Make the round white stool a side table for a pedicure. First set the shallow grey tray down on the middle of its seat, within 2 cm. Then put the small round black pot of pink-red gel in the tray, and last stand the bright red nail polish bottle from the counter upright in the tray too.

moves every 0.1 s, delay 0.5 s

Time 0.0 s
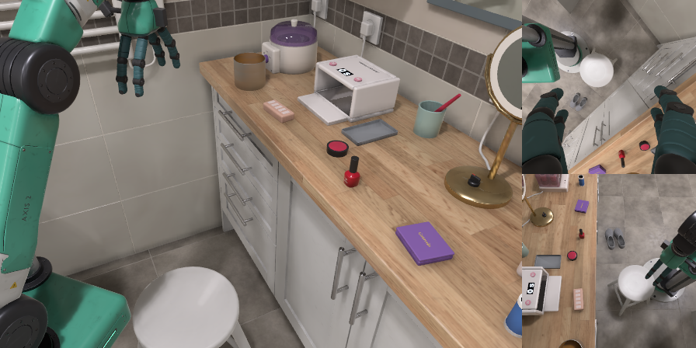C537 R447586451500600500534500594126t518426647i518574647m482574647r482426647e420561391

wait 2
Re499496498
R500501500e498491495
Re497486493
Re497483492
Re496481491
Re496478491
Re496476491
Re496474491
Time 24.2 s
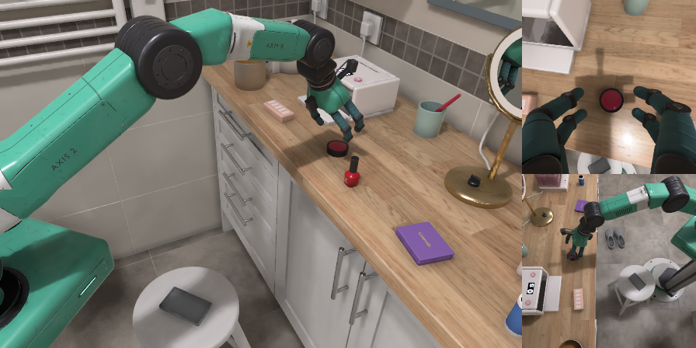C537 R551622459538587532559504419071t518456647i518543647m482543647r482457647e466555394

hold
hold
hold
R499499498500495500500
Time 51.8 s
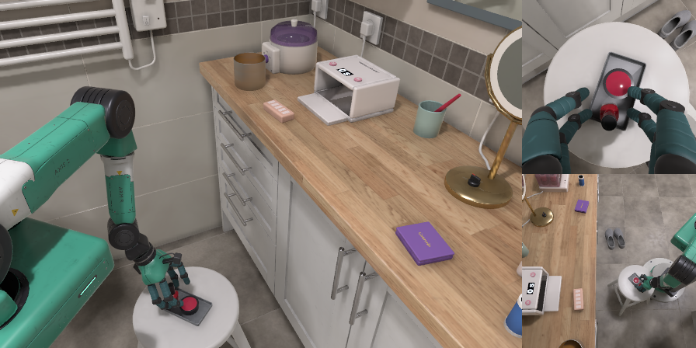C537 R446732425542591496489501401062t518461647i518538647m482539647r482462647e423601437

R490454501
R488460501
R488466501
R489473500500500500500
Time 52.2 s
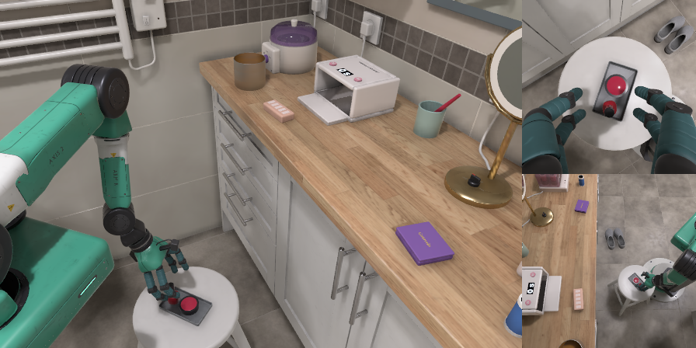C537 R446716425542591495488500401075t518455646i518545647m482545646r482455647e422584436

R491480500
R495489500
R498495500500500500500
hold
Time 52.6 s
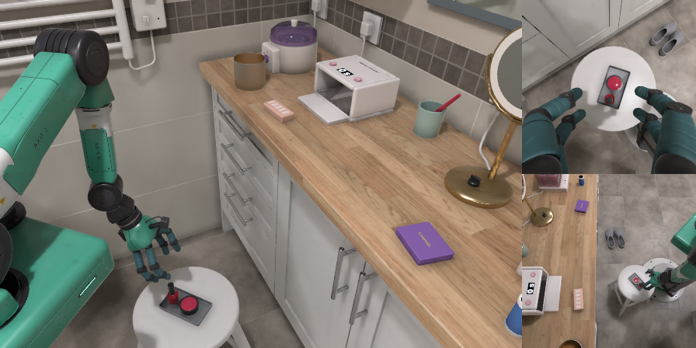C537 R442701426542591495488500401075t518455646i518545647m482545646r482455647e418570433

hold
hold
hold
hold
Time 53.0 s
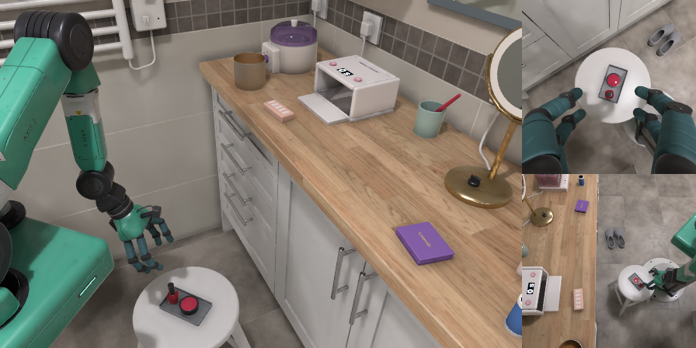C537 R439694426542591495489500401075t518455646i518545647m482545646r482455647e413561430

hold
hold
hold
hold
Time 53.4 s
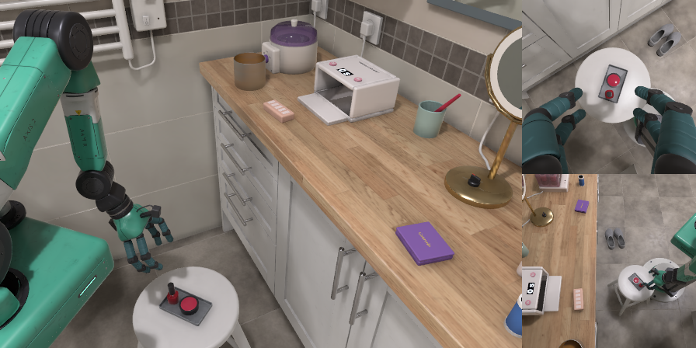C537 R439694426542591495489500401075t518455646i518545647m482545646r482455647e413561430

hold
hold
hold
hold
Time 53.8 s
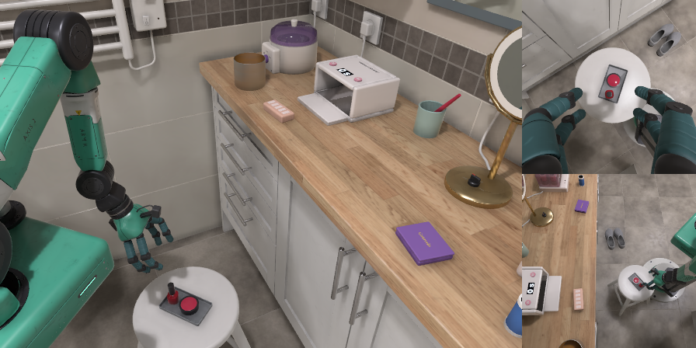C537 R439694426542591495489500401075t518455646i518545647m482545646r482455647e413561430

hold
hold
hold
hold
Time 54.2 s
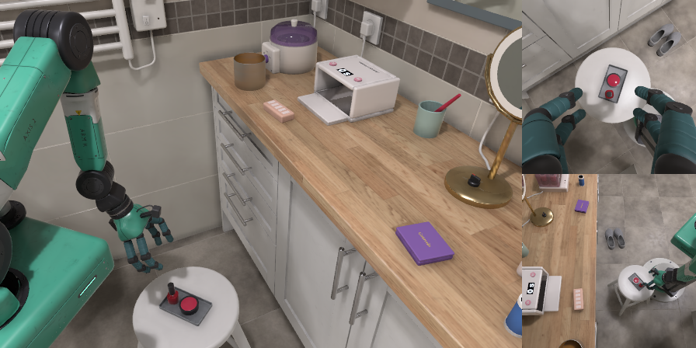C537 R439694426542591495489500401075t518455646i518545647m482545646r482455647e413561430

hold
hold
hold
hold
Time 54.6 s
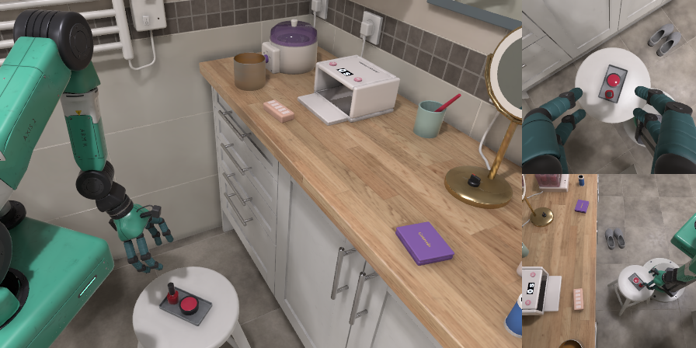C537 R439694426542591495489500401075t518455646i518545647m482545646r482455647e413561430

done
